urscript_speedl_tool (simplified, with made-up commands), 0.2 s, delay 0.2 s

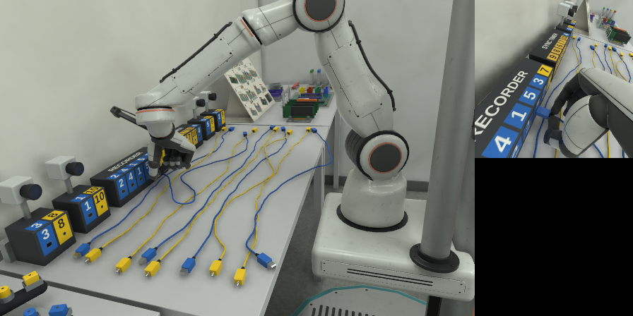R -265 396 931, -35 93 11, 35 2 94, 0, tips 24 52 154, 26 79 157, 9 62 102, -14 57 91, -30 56 82. Base. Camera 429, -3 36 93, 100 8 0

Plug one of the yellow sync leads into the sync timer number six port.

speedl(in_tool([0.000, 0.000, 0.000, 0.00, 0.00, 0.00]), a=5)
rq_move(240)
set_thumb([0.000, 0.000, 0.000])
set_index([0.002, -0.013, 0.002])
set_middle([0.000, 0.000, 0.000])
set_ring([0.000, 0.000, 0.000])
set_little([0.000, 0.000, 0.000])
set_base([-0.002, 0.000, 0.00])
